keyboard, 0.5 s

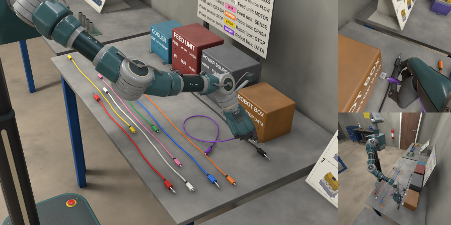R 264 950 1249, 21 89 40, 46 27 -84, 2, tips 18 34 106, 20 57 108, 6 46 62, -10 44 56, -23 42 50. Base. Camera 989, 0 57 82, 100 0 0

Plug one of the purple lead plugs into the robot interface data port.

> d8 w4 k1 j1 x2 thumb 1 0 0 index 0 1 1
